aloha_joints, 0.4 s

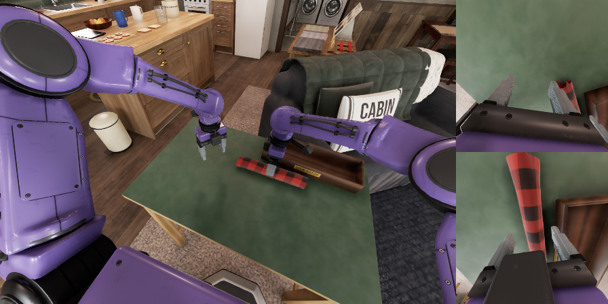R joints 117 -2 45 70 -22 -76 -18, 554 6 70, -1 0 -100, 100 -3 -1, 78. L joints 146 18 16 103 -15 -59 -90, 505 229 104, 0 -1 -100, 76 -65 0, 70. Torso joints 678. Base. Camera 124 27 591, 62 23 -75, 35 -94 0
[2.543, 0.319, 0.274, 1.796, -0.263, -1.032, -1.573, 0.75, 2.044, -0.034, 0.792, 1.216, -0.390, -1.319, -0.314, 0.83, 0.678, 0.000, 0.000, 0.000]

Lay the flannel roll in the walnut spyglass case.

[2.539, 0.323, 0.272, 1.789, -0.264, -1.035, -1.577, 0.75, 2.038, -0.038, 0.792, 1.207, -0.389, -1.322, -0.316, 0.83, 0.678, 0.000, 0.000, 0.000]
